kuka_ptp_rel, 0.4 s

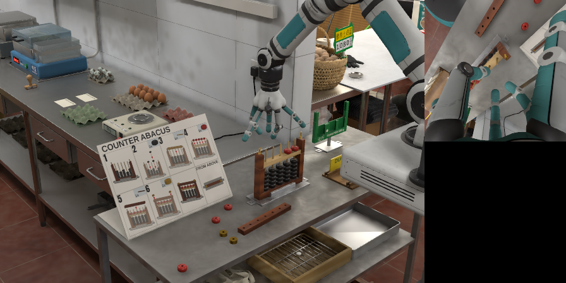R joints -2 40 96 0 44 11, 628 19 241, 0 0 -100, 99 -16 0, 41, tips 0 -28 147, 113 -37 129, 17 23 147, -16 23 146, -112 -37 129. Torso joints 866. Base. Camera -635 1212 987, 73 -55 -41, -61 -79 0

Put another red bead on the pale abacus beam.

PTP_REL {A1 -8.44, A2 3.75, A3 -3.80, A4 0.40, A5 0.19, A6 21.69}
GRIP(40.4)
